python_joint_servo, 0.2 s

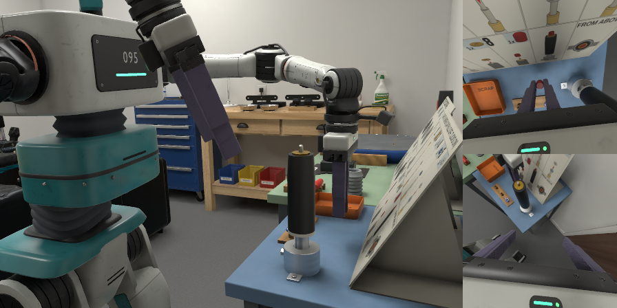R joints 141 53 -117 132 -72 66 -139, 379 -146 1079, 31 21 -93, 56 -83 0, 128. L joints 90 27 -100 80 -88 81 -134, 531 145 882, 0 0 -100, -11 -99 0, 20. Torso joints 369. Base. Camera 580 -641 1167, -34 92 -20, 94 33 -4
right.servo_j([2.456, 0.919, -2.035, 2.311, -1.254, 1.150, -2.435])
right.gripper.move(0.128)
left.servo_j([1.572, 0.478, -1.741, 1.393, -1.538, 1.406, -2.345])
left.gripper.move(0.020)
torso.move(0.369)
base.move(0.000, 0.000, 0.000)

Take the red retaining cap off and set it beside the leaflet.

left.servo_j([1.500, 0.465, -1.767, 1.365, -1.587, 1.333, -2.349])
left.gripper.move(0.000)
